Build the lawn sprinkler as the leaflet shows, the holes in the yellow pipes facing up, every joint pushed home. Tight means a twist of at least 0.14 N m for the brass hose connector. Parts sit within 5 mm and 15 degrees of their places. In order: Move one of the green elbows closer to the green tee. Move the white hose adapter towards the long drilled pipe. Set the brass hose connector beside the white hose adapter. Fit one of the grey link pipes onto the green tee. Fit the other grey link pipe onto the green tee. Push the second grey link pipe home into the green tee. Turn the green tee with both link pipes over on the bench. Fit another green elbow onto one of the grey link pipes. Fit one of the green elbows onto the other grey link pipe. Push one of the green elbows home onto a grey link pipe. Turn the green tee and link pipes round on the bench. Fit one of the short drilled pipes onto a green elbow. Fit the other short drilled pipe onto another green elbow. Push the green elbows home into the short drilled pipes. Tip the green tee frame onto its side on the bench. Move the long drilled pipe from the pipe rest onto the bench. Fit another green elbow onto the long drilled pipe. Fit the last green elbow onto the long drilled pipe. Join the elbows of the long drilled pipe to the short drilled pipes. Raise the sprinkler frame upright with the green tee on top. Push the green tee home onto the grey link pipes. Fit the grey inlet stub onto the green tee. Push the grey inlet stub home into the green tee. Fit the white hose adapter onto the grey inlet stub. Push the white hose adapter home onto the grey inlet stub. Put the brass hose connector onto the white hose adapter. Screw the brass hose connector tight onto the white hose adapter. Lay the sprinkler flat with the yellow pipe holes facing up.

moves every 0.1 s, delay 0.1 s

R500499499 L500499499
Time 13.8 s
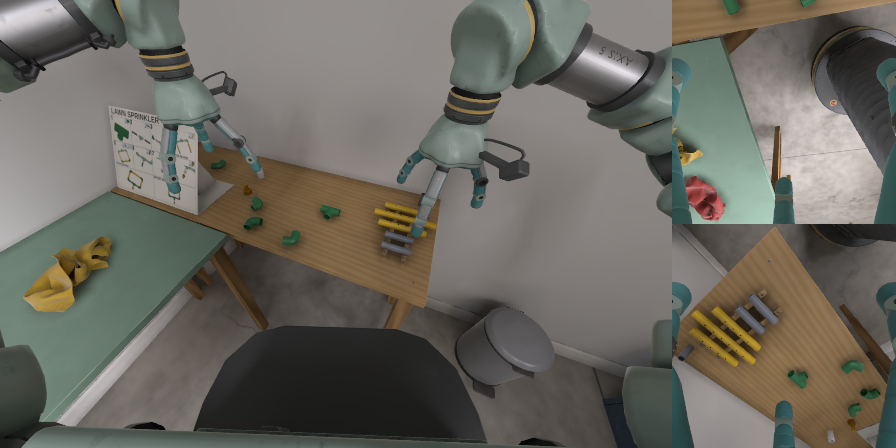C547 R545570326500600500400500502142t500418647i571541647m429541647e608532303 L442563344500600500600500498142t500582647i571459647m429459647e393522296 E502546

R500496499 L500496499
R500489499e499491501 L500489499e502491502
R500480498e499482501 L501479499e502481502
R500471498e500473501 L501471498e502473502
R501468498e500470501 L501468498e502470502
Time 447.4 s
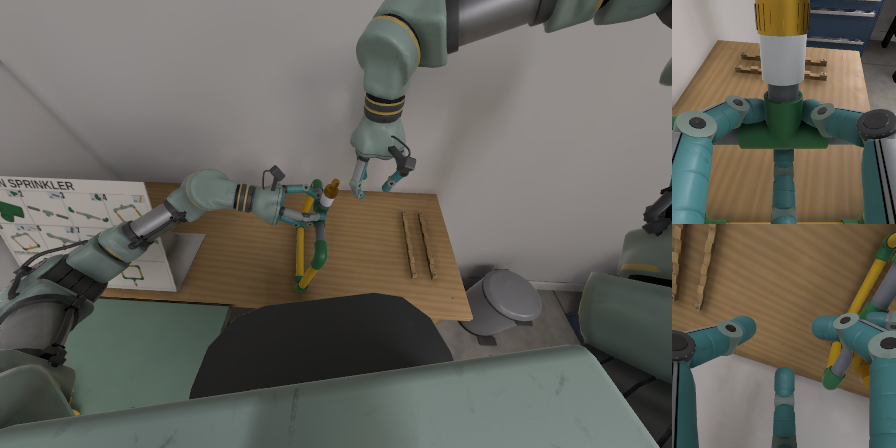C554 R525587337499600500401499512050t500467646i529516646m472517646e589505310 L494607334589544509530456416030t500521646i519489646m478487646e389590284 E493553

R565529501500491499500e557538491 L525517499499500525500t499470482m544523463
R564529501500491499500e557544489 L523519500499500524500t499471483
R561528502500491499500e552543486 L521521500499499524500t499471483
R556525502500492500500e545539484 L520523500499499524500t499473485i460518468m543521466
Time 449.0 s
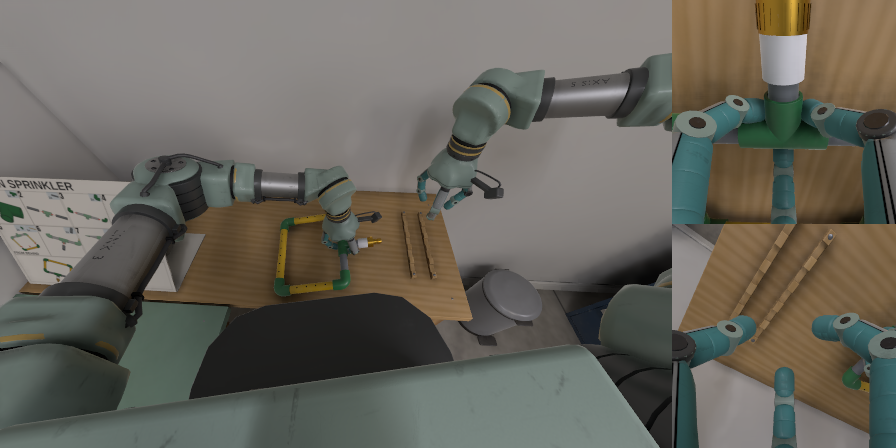C554 R561604339500600500400500494050t500467646i529516646m472517646e617526301 L508643334511599504557497418030t500521645i519489646m478487646e435569315 E493553

L497511498500500507500
L498507498500500505500
hold
hold
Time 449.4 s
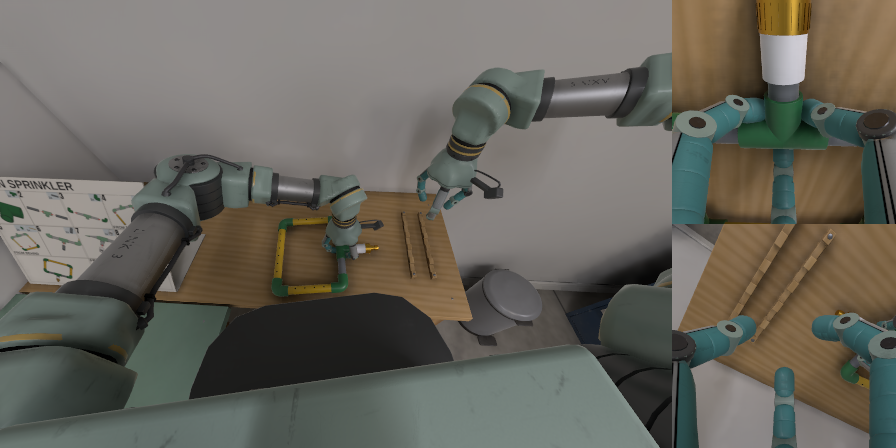C554 R561604339500600500400500494050t500467646i529516646m472517646e617526301 L507649334500600503557502418030t500521646i519489646m478487646e442569315 E493553

hold
Lt499481491m539519471
hold
Lt499481492
Lt499481492
Lt499480490i465514476m541520468
Lt499476488i461516472m544522464
R497498499 Lt499471484i457519465m547525456
Lt499472484m545524460
Lt499472484m544523462
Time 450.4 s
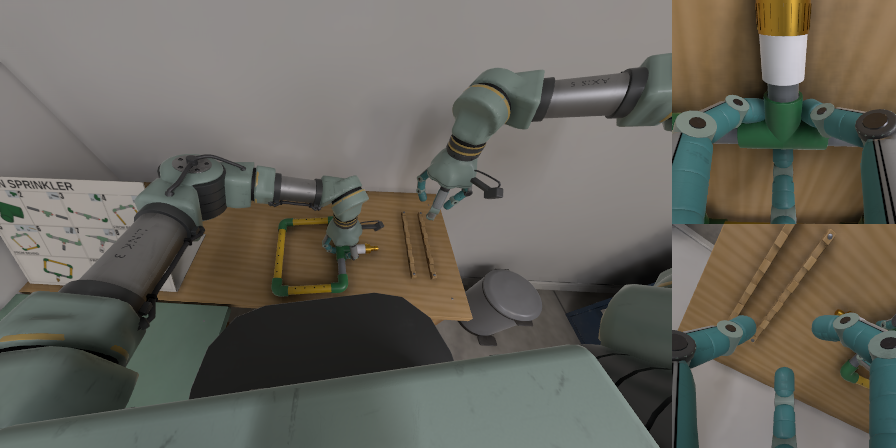C554 R561604339500600500400500495050t500467646i529516646m472517646e618526301 L507649334499600502557502418030t500521646i519489646m478486646e442569315 E493553

Lt499472484
Lt499474486i459518468m543522465
Lt499480490i464514475m538519472
Lt499483492i467512479m536517476
Lt499490496i480508490m522510489
Lt500499500i498501500m503501500
Lt500501500i501500500m499500500
Lt500502500i501499500m499499500
Lt500503499i502499499m498499499
Lt500507500i507496499m495497499
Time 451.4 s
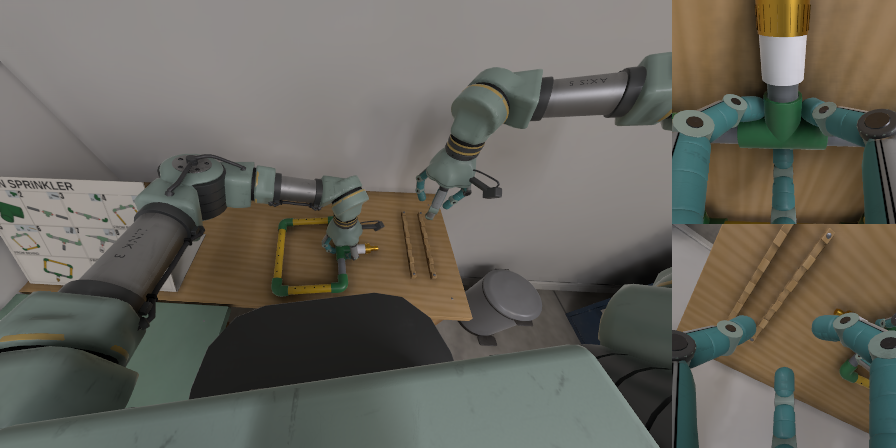C554 R560604339500600500400500494050t500467646i529516646m472517646e617526302 L507649334499600503557503418035t500523646i521487647m475485647e442569315 E493553

Lt500510500i508495499m494497499
R499498498 Lt500509501i507496500m497499500
Lt500504501i503499501
hold
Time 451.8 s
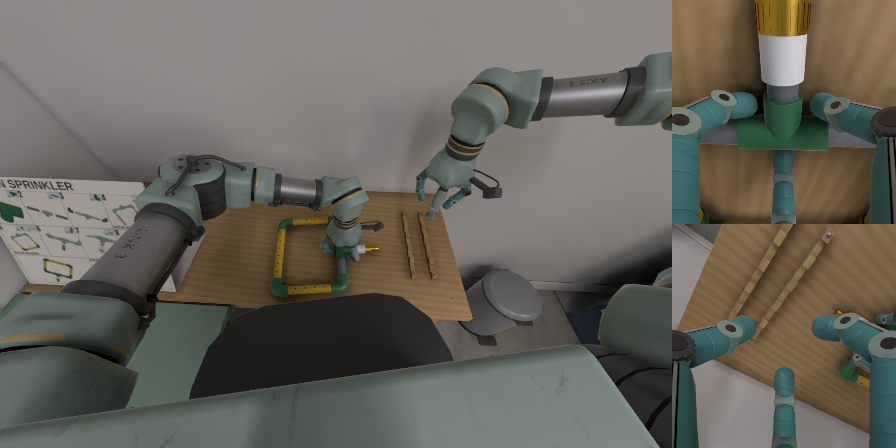C554 R560604339500600500400500494050t500467646i529516646m472517646e617526302 L507649334499600503557503418052t500534646i529483646m471483646e443569315 E493553

Lt500499500
Li499500500
L499492499
L499477498
L493463497
L482454494
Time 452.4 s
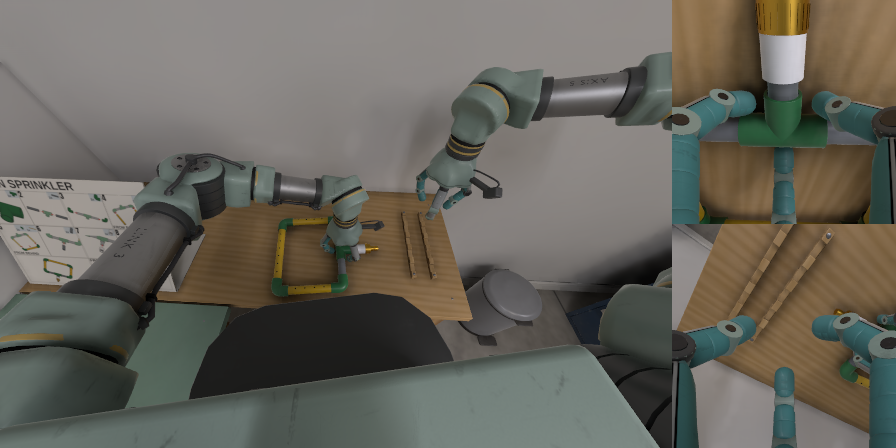C554 R560604339500600500400500494050t500467646i529516646m472517646e617526302 L507648334499600503557503418051t500533646i529483647m471483646e442568315 E493553

L467454490
L452457486
L441461484499500500500
L435464483
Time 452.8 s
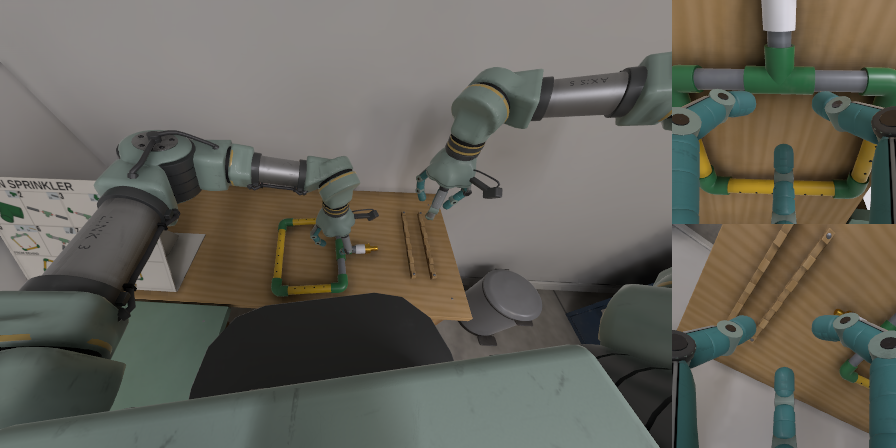C554 R560604339500600500400500494050t500467646i529516646m472517646e617526302 L497632331499600503557503418051t500533646i529483647m471483646e428555315 E493553

L434465482e434476479
L433465482499500500500
L434465482
L433465482499500500500
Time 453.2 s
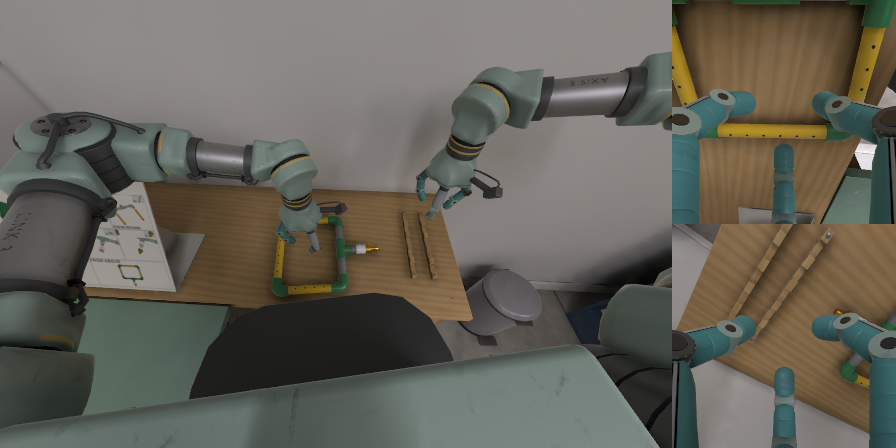C554 R561603339500600500400500494050t500467646i529516646m472517646e618525302 L477621326500600503557502418051t500533646i529483647m471483646e408547307 E493553

L433465482
L433466482499500500500
L433466482
L433466482498500500500
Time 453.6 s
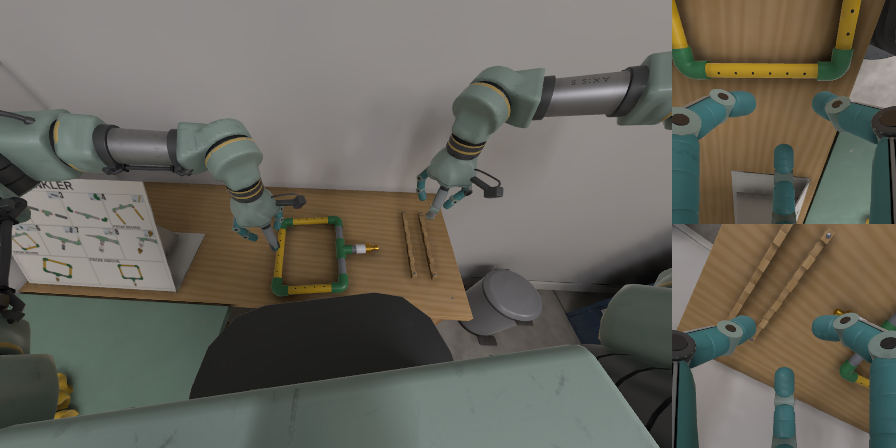C554 R561603339500600500400500494050t500467646i529516646m472517646e618525302 L456611321500600502556502417051t500533646i529483647m471483646e389539293 E493553

L435466482
L438467483
L445471484
L455477487
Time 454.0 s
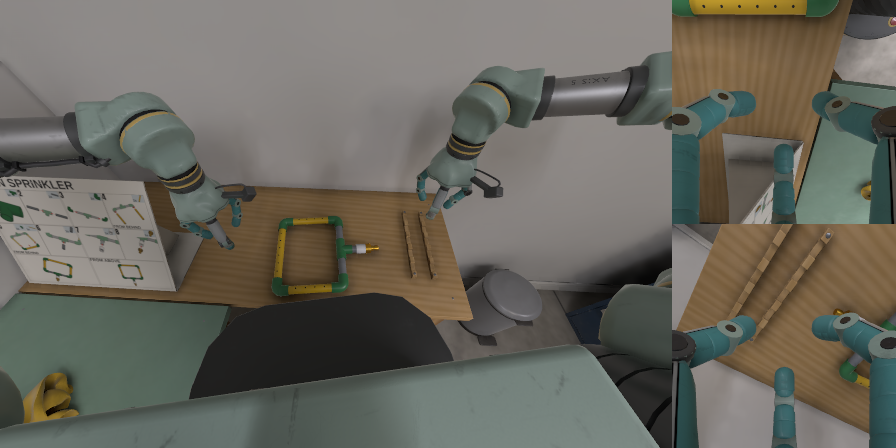C554 R561603339500600500400500494050t500467646i529516646m472517646e618525302 L439602316500600501556500417051t500533646i529483647m471483646e378535280 E493553

L469484491
L482490495
hold
hold
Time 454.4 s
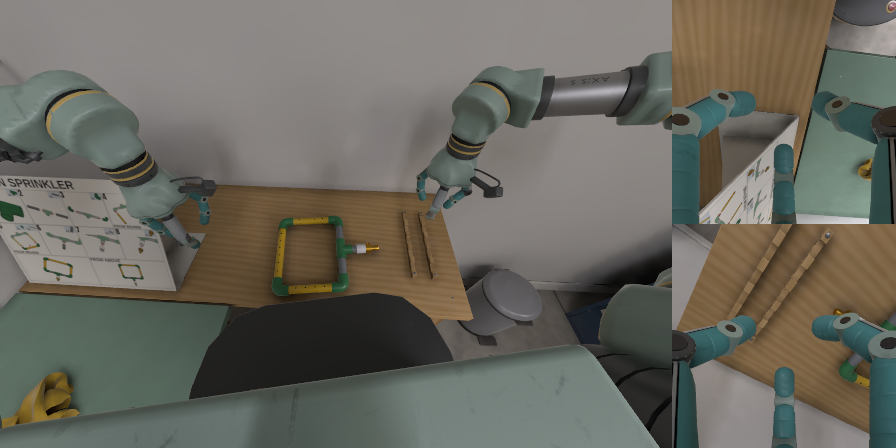C554 R561603339500600500400500494050t500467646i529516646m472517646e618525302 L427596313501600501556500417051t500533646i529483647m471483646e371533269 E493553

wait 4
L500499499
L499499499
hold
hold
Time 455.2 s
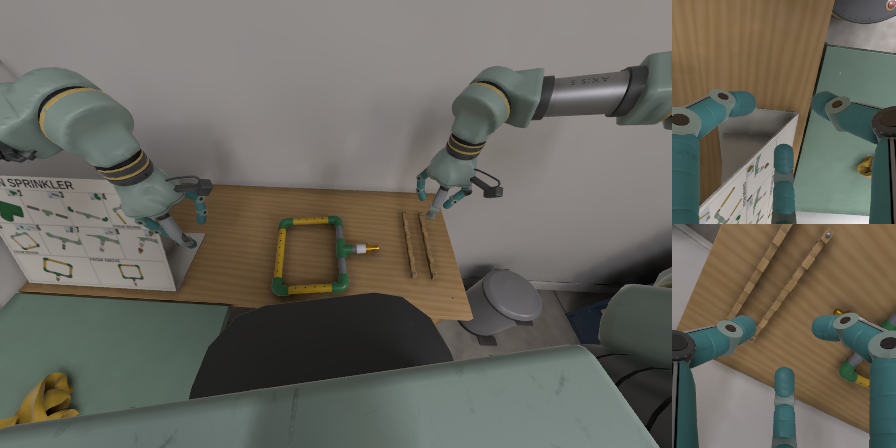C554 R561603339500600500400500494050t500467646i529516646m472517646e618525302 L426596313500600500556500417051t500533646i529483647m471483646e371533269 E493553

hold
hold
hold
hold
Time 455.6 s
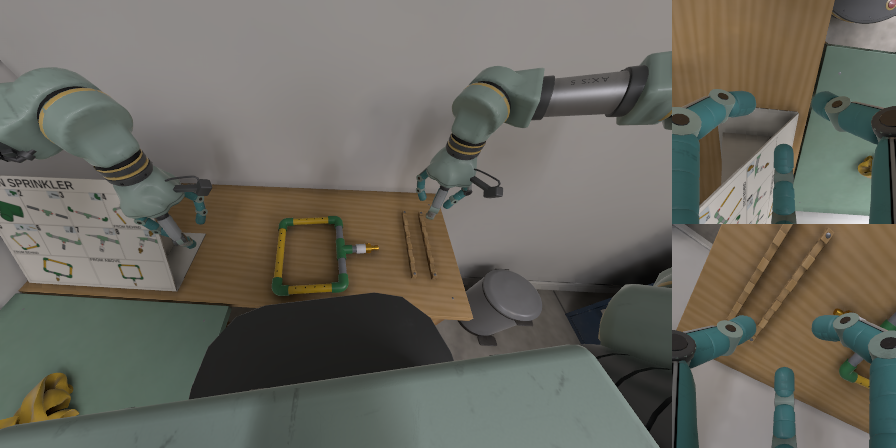C554 R561603339500600500400500494050t500467646i529516646m472517646e618525302 L426596313500600500556500417051t500533646i529483647m471483646e371533268 E493553

hold
hold
hold
hold
